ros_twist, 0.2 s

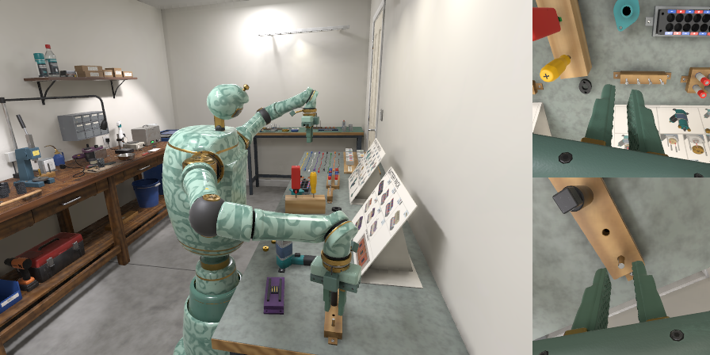R 473 -488 73, 0 -1 -100, 94 -33 0, 23. L 403 407 326, 0 0 -100, 30 96 0, 14. Base. Camera 419 -1145 613, -15 94 -29, 99 14 -4

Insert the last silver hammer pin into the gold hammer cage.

right_twist: {linear: {x: -0.001, y: -0.001, z: -0.066}, angular: {x: 0.00, y: 0.00, z: 0.00}}
right_gripper: {position: 0.023}
left_twist: {linear: {x: 0.000, y: 0.000, z: 0.000}, angular: {x: 0.00, y: 0.00, z: 0.00}}
left_gripper: {position: 0.014}
cmd_vel: {linear: {x: 0.000, y: 0.000}, angular: {z: 0.00}}
